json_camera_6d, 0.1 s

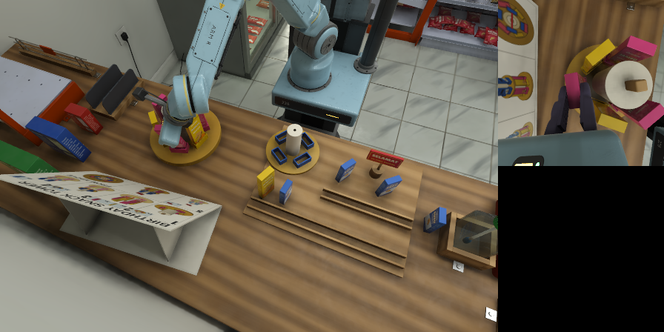R -224 -107 769, -53 23 82, 9 -94 32, 16. Base. Camera 1604, -7 -48 -87
{"arm": {"position": [-0.224, -0.107, 0.769], "rotation": [-0.845, -0.244, -0.475, 0.090, -0.942, 0.324], "gripper": 0.016}, "base": [0.000, 0.000, 0.000]}

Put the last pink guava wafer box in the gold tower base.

{"arm": {"position": [-0.225, -0.105, 0.771], "rotation": [-0.845, -0.245, -0.475, 0.091, -0.942, 0.324], "gripper": 0.000}, "base": [0.000, 0.000, 0.000]}
